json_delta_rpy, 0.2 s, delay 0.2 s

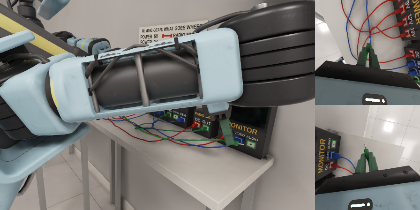R 509 -372 93, 16 -34 -93, -90 -43 0, 11. L 486 208 94, 20 31 -93, 83 -55 -1, 11. Base. Camera 20 -603 309, 65 71 -25, 75 -66 5

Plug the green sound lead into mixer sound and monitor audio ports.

{"right": {"position": {"x": 16.0, "y": -0.4, "z": 6.1}, "rotation": {"roll": -0.1, "pitch": -0.1, "yaw": 8.3}, "grip": 0.00}, "left": {"position": {"x": 21.2, "y": -28.7, "z": 5.3}, "rotation": {"roll": 0.0, "pitch": 0.1, "yaw": -7.2}, "grip": 0.00}}
